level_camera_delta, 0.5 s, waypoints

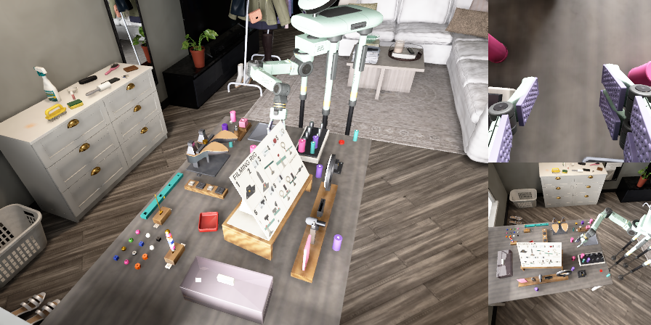R 114 927 1388, -16 87 -47, -95 0 32, 60. Base. Camera 1063, -4 62 78, 100 6 0

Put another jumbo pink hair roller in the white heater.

R380524523500518500500 B500500500
